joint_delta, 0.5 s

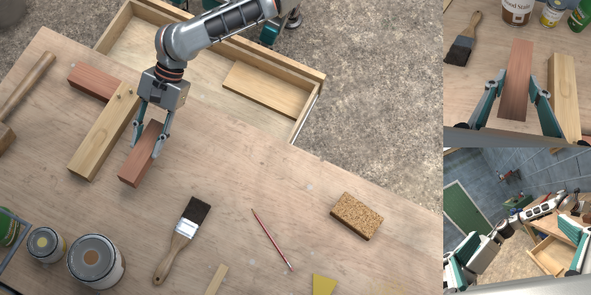R joints 95 34 -36 136 -129 70 39, 438 10 1295, 41 91 -7, 87 -41 -28, 144. L joints 110 19 -98 54 -128 64 27, 921 208 972, 71 0 -71, 0 -100 0, 44. Torso joints 195. Camera 1276 633 2305, -30 -19 -93, -47 88 -2

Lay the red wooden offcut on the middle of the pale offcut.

R500500500500500500501501 L489713552734633437274490
